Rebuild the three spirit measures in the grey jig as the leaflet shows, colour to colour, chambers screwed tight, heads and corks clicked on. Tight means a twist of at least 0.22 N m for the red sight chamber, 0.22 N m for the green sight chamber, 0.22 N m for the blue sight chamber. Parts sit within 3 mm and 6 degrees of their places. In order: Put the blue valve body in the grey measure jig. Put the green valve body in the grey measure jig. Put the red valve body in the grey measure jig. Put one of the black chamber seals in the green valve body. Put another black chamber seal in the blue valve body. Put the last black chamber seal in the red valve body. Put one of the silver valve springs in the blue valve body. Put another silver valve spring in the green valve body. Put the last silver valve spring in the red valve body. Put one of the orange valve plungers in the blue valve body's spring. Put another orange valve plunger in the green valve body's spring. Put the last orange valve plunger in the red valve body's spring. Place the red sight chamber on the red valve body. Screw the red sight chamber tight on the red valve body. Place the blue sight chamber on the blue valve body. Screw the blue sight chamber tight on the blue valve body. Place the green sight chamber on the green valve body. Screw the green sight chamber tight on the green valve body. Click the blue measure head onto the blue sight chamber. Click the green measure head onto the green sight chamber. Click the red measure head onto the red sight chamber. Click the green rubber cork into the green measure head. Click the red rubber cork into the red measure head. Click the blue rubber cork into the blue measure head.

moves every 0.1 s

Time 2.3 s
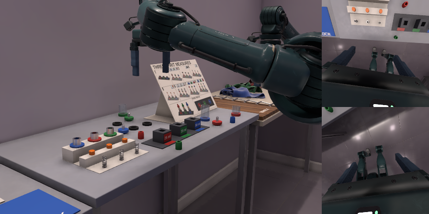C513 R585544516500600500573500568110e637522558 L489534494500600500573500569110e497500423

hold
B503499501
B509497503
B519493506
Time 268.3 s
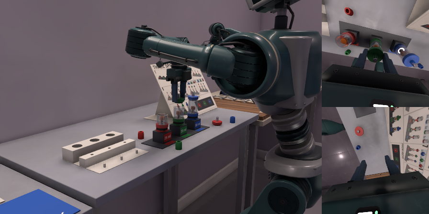C513 R562553632500600500420500560054e632522633 L514570565499600500561500579043e482510497

hold
hold
L500500501500499500500
hold
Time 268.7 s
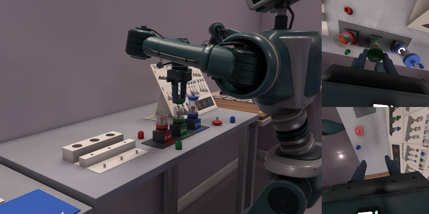C513 R562553632500600500420500560054e632522633 L515570565500600500560500580043e481511498

L500500500
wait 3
L499501500
L499503500
L499505501
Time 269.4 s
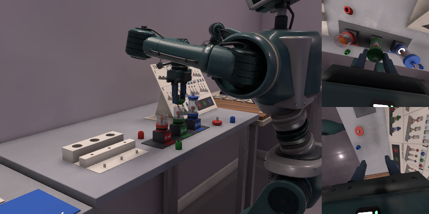C513 R562553632500600500420500560054e632522633 L514571565500600500560500580043e481511498

L500506501
L500506501e501500502
L500506500e500500500
L500506500e500500500
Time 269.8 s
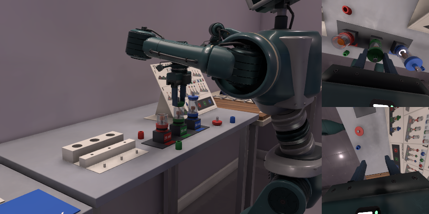C513 R562553632500600500420500560054e632522633 L514573565499600500560500580043e482511498

L500506499e500503501
L500506500e500503501
L500506500
hold
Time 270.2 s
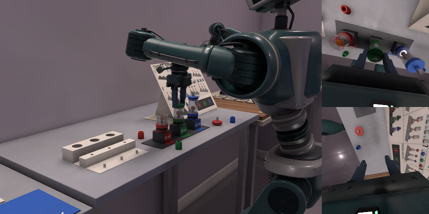C513 R562553632500600501420500560054e632522633 L514575565499600501560500580043e481512498

hold
L500500500
hold
hold
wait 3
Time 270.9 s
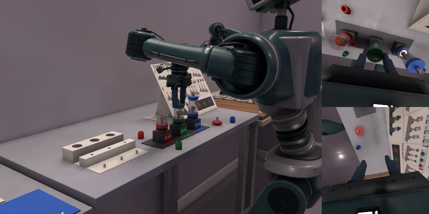C513 R562553632500600500420500560054e632522633 L514575565500600500560500580043e481512498

L500500500500500500514
hold
hold
hold
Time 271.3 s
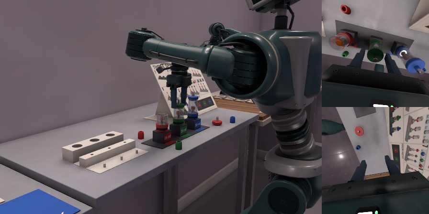C513 R562553632500600500420500560054e632522633 L514575565500600500560500580057e481512498

hold
hold
R500508493500499500507 L500493500
R500516486500497500500 L500486500
R500525479500495500500 L500478500
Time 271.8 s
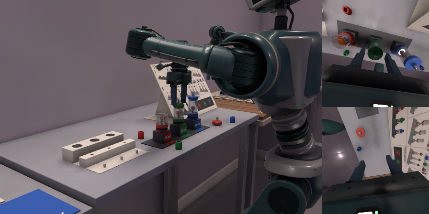C513 R561557628500600501418500558061e633523633 L514571565500600500560500580057e482511498

R500532473500493500500 L498473498
R500538468500491500500 L489473488
R500541466500491501500 L480477476
R500539467500491501500 L472484467
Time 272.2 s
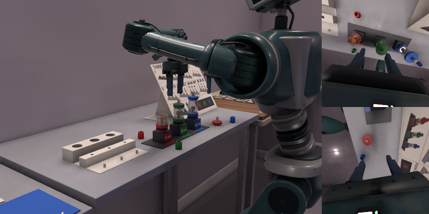C513 R561573615500600501412499547061e633528633 L509561559499600501560500580057e480506492

R500538470499491500500 L468489462
R500533475499492500500 L466493460e490499452
R500529481500494500500 L466494460
R500523487 L467495460499501500500
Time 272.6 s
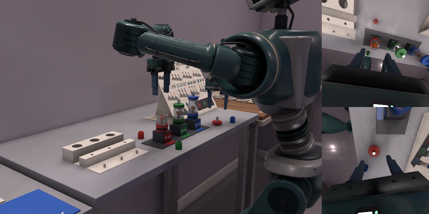C513 R561587606500600501407499538061e631533633 L495558542500600501560500580057e476506472

R500518491500499500500 L466496459
R500511495 L465496459
R500506498 L466496460
L467496461
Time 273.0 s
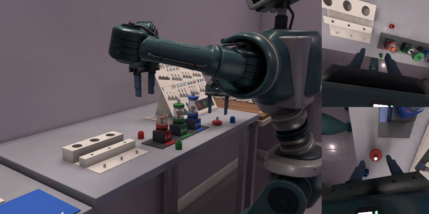C513 R561591604500600501407499538061e630535633 L481556525500600500561500579057e476510453

L467496461e509503461
L470496465
L473496468
L478497474
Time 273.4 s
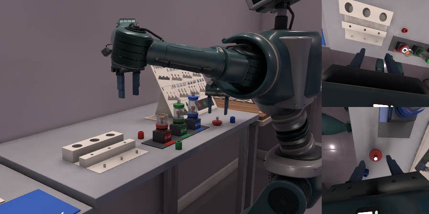C513 R561591604500600501407499538061e630535633 L469555510500600500561500580057e479512439

L482498479
L487498485
L491499489
L495499494
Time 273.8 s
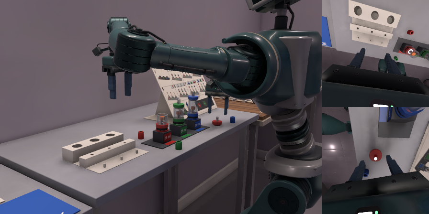C513 R561591604500600501407499538061e630535633 L464554505500600500561500580057e481513433

L498500498
L499500499
hold
L500500500
hold
R500501500
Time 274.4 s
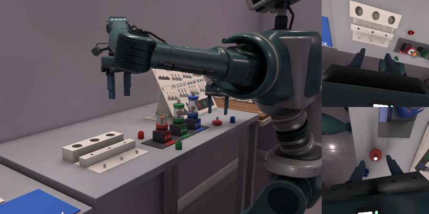C513 R561591604500600501407499538061e630535633 L463554504500600500561501580057e482513433

R500509500
R500517500e500502500
R500522501
R499521501
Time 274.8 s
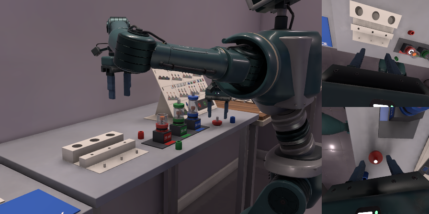C513 R561597604500600501407499538061e630536633 L463554504500600500561501580057e482513433

R500518500
R500513500
R500507500
R500502500500499500500
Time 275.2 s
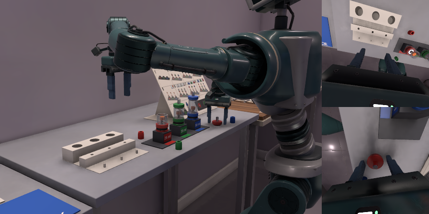C513 R561603604500600501407499538061e630539633 L463554504500600500561501580057e482513433

hold
R500500500500500500460
R500500500500500500460
R500500500500500500460
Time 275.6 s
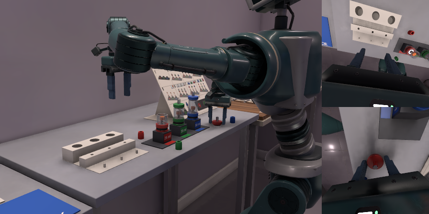C513 R561603604500600501407499537046e630539633 L463554504500600500561501580057e482513433

R500500500500500500460
R500500500500500500490
R500500500500500500490
R500500500500500500490
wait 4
R500494500
R500487500
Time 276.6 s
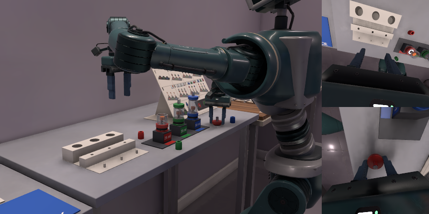C513 R561602604500600501407499537043e630538633 L463554504500600500561501580057e482513433

R500481500
R500476500
R500466499500499500500
R499459498500497500500
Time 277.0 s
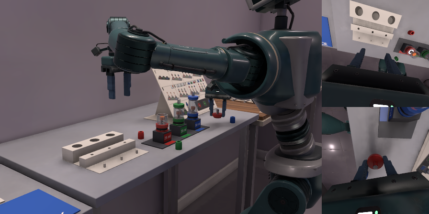C513 R561592604500600501407499537043e630535633 L463554504500600500561501580057e482513433

R497452493500496500500
R494450487500496500500
R489455478500496500500e471482502
R484462469499496500500e461482501
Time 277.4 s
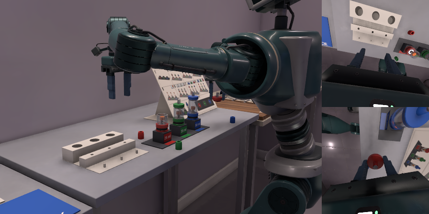C513 R559572599499600501405499531043e624529634 L463554504500600500561501580057e482513433

R479474460499496499500
R477485455500496499500
R474494453500496500500
R471499454500496501500e445487485
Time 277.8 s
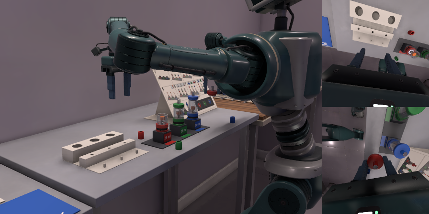C513 R549564581500600501403499526043e601524632 L463554504500600500561501580057e481514433

R467500457499497501500e448485481
R464500460499497500500e449487476
R461501463499496500500e451497473
R457500467500496501500e455499471
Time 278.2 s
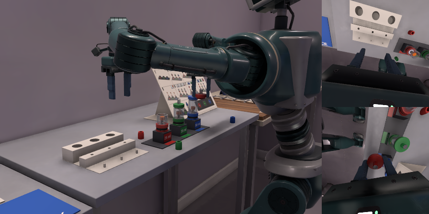C513 R534564564500600501402500521043e579519622 L463554504500600500561501580057e482513433

R454500470500496501500e459498469
R452501473500496501500
R453501476500496501500
R455503479500496501500
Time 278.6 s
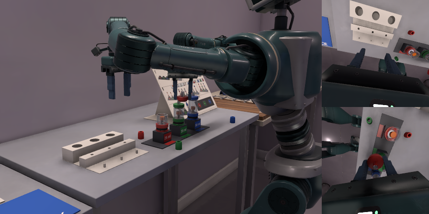C513 R515565552500600501401500515043e563519608 L463554504500600500561501580057e482513433

R460506482
R465509485500498501500
R474512489
R482514493
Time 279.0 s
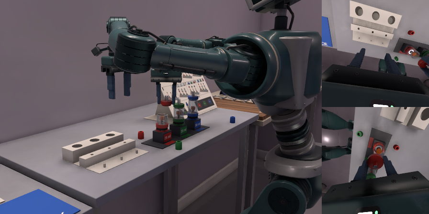C513 R500568545500600501401500512043e554520596 L463554504500600500561501580057e482513433

R490512497
R496508499
R499505501
R500503501
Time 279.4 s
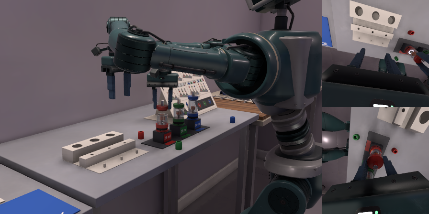C513 R498572544499600501401499512043e553522594 L463554504500600500561501580057e482513433

hold
hold
R500500500
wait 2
R500501500
R500503500
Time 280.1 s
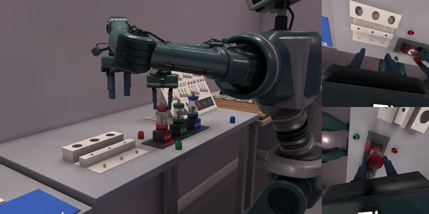C513 R498572545499600501401499512043e553522594 L463554504500600500561501580057e482513433

R499505500
R499506500
R499506500
R500506500
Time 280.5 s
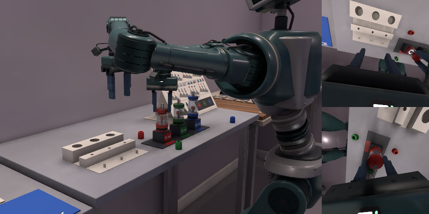C513 R497575545499600501401499512043e553523594 L463554504500600500561501580057e482513433

R500506500
R500506500
R500506500
R500506500
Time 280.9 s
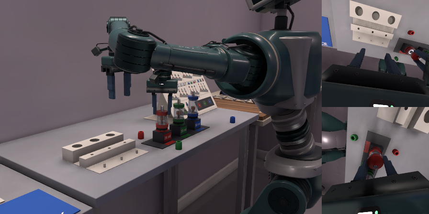C513 R497577545499600501401499512043e553524594 L463554504500600500561501580057e482513433

R500505500
R500505500
hold
R500500500
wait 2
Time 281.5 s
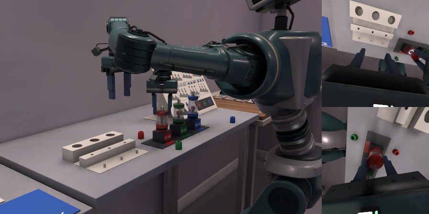C513 R497577545499600501401499512043e553524594 L463554504500600500561501580057e482513433

hold
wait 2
R500500500500500500515
R500500500500500500514
hold
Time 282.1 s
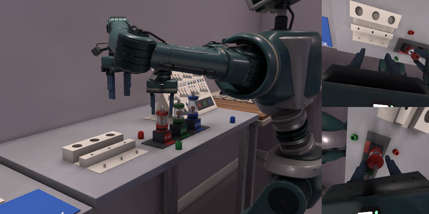C513 R497577545499600501401499512057e553524594 L463554504500600500561501580057e482513433

hold
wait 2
R500493500 L510505500500500500483
R500486500 L521510500
R500478500 L532515500
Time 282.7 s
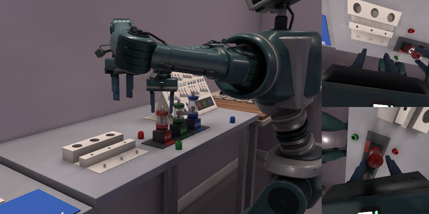C513 R497574545499600501401499512057e553523594 L467556504499600499561501579045e482514432

R502473502 L539519501
R510473514500502500500 L545523503
R520476528500504500500 L548526504
R528482540499507500500 L550528508
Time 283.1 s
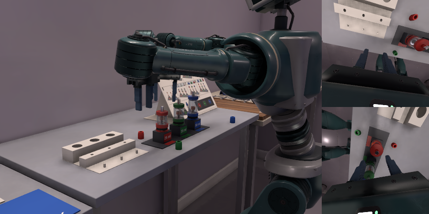C513 R502564550499600501401499515057e557518600 L485565505499600500561501580040e482517431

R531488544499508500500 L547529512e491502517
R532493545500509499500 L542530517e488501529
R533496546500509499500 L538532522e485504537
R533496547500509499500 L531532526e486507544
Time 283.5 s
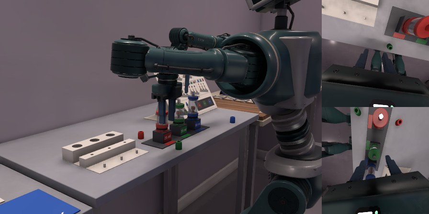C513 R515560569499600501404499527057e572517616 L503578512499600500561501580040e477518443

R533496546500509500500 L524529528
R534496546500509499500 L517528525
R533495546500509499500 L512524519
R533495546500509499500 L507520512
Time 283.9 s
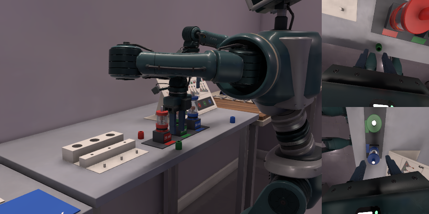C513 R529558588499600500408499539057e591518628 L511590522499600499561501580040e474522459

R533495546501509500500 L505516507
R533496545501508500500 L502510503
R533496546500509499500
R532496545500509499500 L500501500
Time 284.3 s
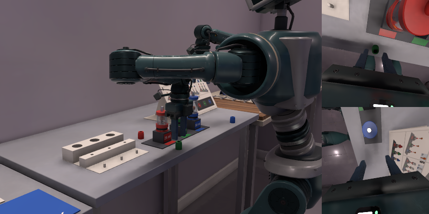C513 R543556607499600501414499550057e611519633 L513594524500600500561500580040e473525462

R532495545500509500500
R529496541500507500500
R526497536500506499500
R521497529
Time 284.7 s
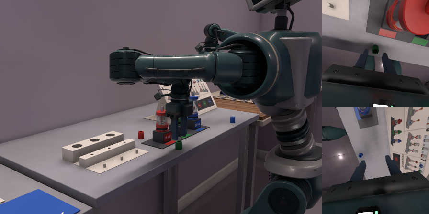C513 R556554624499600500420499559057e627520634 L513594524500600500561500579040e473525462

R517497523 L499500500
R511498516
R507499511
R504500506
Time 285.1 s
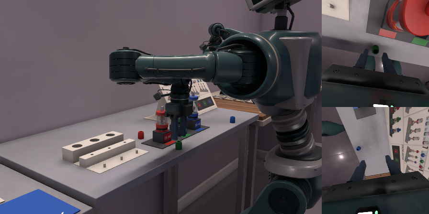C513 R561553632500600500420500560057e633521633 L513594524500600500561500579040e473525462

hold
hold
hold
L500507500
L500515500
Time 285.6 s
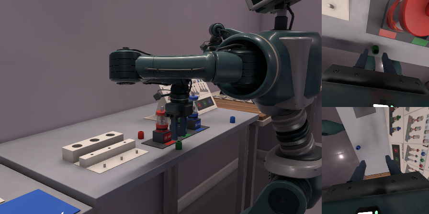C513 R562553632500600500420500560057e633521633 L513595524499600500561500579040e473525462

L500519500
L500518500
L500514500
L500510500
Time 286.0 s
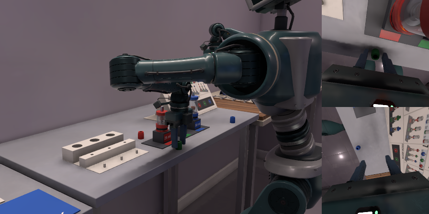C513 R562553632500600500420500560057e633521633 L513603524500600500561500579040e473530463

L500505500
hold
hold
L500499500500500500460
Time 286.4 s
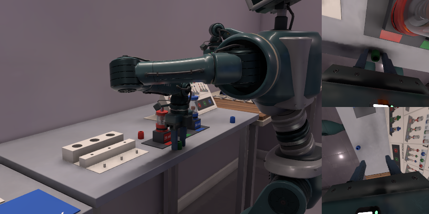C513 R562553632500600500420500560057e633521633 L513604524500600500561500579040e474530463

hold
hold
hold
hold
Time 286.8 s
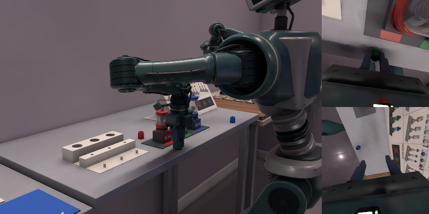C513 R562553632500600500420500560057e633521633 L513604524500600500561500579023e474530463

hold
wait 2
L500495500
L500488500
L500480501
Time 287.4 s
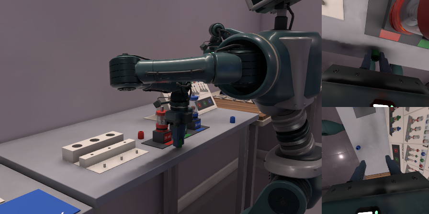C513 R562553632500600500420500560057e633521633 L513600524500600500561500579022e473529462

L500475504
L500467510
L501460517e499476512
L501457526
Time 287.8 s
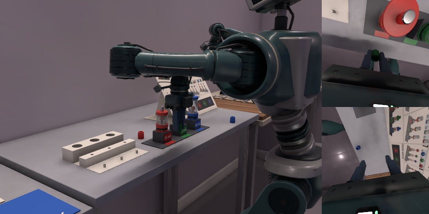C513 R562553632500600500420500560057e633521633 L513586529500600500561500580022e473522465

L502457534
L502461541
L502466545
L503471545
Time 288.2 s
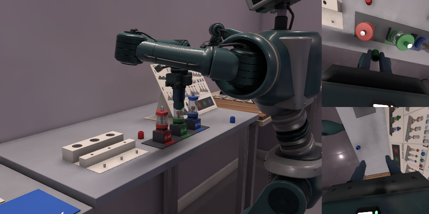C513 R562553632500600500420500560057e633521633 L513571544500600499561501580022e475513480

L503475543
L502479538
L501485532
L501493525
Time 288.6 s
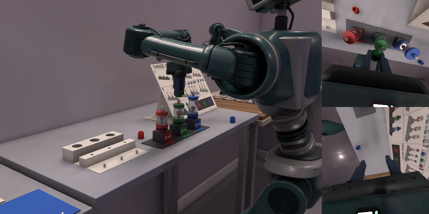C513 R562553632500600500420500560057e633521633 L514562561500600499561501580022e480509494

L501499519
L500503510
L500503503
L500502500
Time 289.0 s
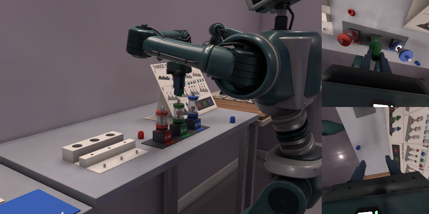C513 R562553632500600500420500560057e633521633 L514563565500600500561500580022e482510498

L500501500
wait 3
L500501500
L500504500e500498499
L500506500
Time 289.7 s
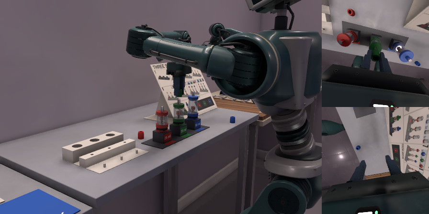C513 R562553632500600500420500560057e633521633 L514564565500600500561500580022e482510498

L500506500
L499506500
L500506500
L500506500
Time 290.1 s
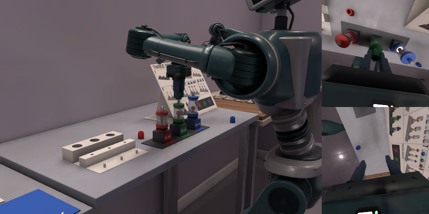C513 R562553632500600500420500560057e633521633 L514566565500600500561500580022e482510498

L500506500
L500506500
L500506500
L500506500
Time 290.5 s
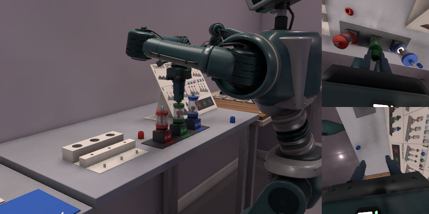C513 R562553632500600500420500560057e633521633 L514569565500600500561500580022e482512498

L500505500
L500506500
L500506500
L500506500
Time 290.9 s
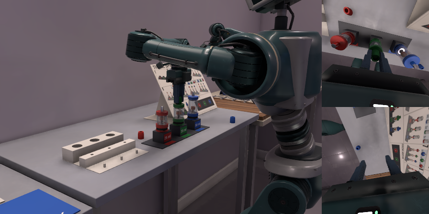C513 R562553632500600500420500560057e633521633 L514571565500600500561500580022e481513498

hold
L500500500
hold
hold
